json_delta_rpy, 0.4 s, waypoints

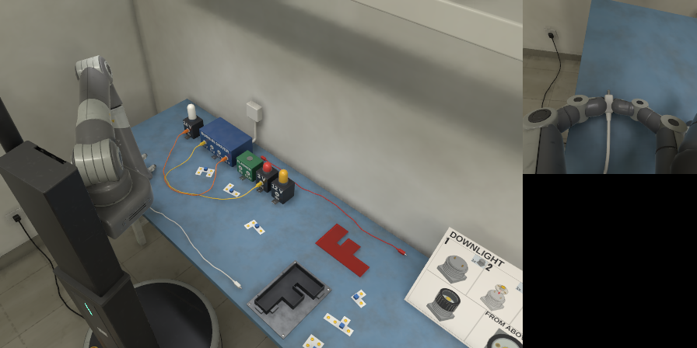R 340 332 15, 26 72 -65, 97 -23 13, 5, tips 0 -17 157, 30 123 158, 0 12 159, -30 126 156. Base. Camera -423 -861 1324, 59 38 -71, 54 -84 -1

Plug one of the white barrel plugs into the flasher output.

{"arm": {"position": {"x": 22.4, "y": -31.2, "z": 50.5}, "rotation": {"roll": -0.8, "pitch": -0.5, "yaw": -7.0}, "grip": 0.00, "thumb": {"thumb_x": 0.0, "thumb_y": 12.6, "thumb_z": -7.9}, "index": {"index_x": 0.0, "index_y": -0.1, "index_z": 0.1}, "middle": {"middle_x": 0.0, "middle_y": -19.5, "middle_z": -12.1}, "ring": {"ring_x": 0.0, "ring_y": -0.3, "ring_z": 0.3}}}
